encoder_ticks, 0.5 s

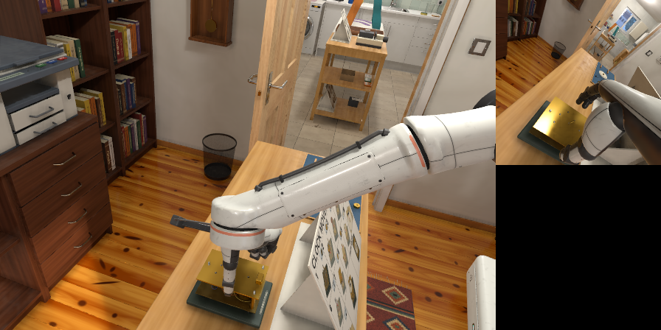R joints -29 48 77 -62 87 99, 663 193 916, 0 -1 -100, 20 -98 0, 112, tips 21 -1 177, 34 133 178, 9 133 178, -14 56 92, -30 55 84. Torso joints 572. Base. Camera 445 685 1537, 35 -77 -54, -87 -47 10
1713,2592,2920,1342,3036,3172,112,21,-1,177,34,133,178,9,133,178,-14,56,92,-30,55,84,572,0,0,2048

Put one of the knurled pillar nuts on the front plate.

1713,2575,2913,1336,3063,3145,112,21,-1,177,34,132,178,9,132,178,-14,57,93,-30,55,85,572,0,0,2048
